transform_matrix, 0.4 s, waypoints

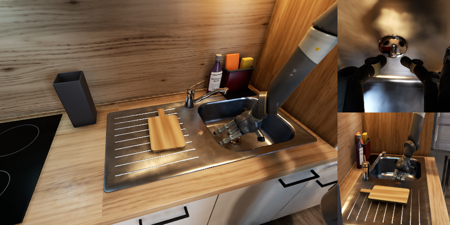R 584 3 785, 34 0 -94, 0 100 0, 27, tips 0 -27 176, 30 107 171, 0 24 178, -30 107 171. Camera 83 497 1416, 76 -19 -62, -25 -97 -1
matrix: -0.940 -0.001 0.341 0.584 -0.001 1.000 0.000 0.003 -0.341 -0.001 -0.940 0.785; gripper: 0.027; thumb: 0.000 -0.027 0.176; index: 0.030 0.107 0.171; middle: 0.000 0.024 0.178; ring: -0.030 0.107 0.171

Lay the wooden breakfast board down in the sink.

matrix: -0.950 0.007 0.312 0.594 0.006 1.000 -0.002 0.011 -0.312 0.000 -0.950 0.865; gripper: 0.107; thumb: 0.000 -0.069 0.176; index: 0.030 0.120 0.161; middle: 0.000 0.067 0.179; ring: -0.030 0.121 0.160
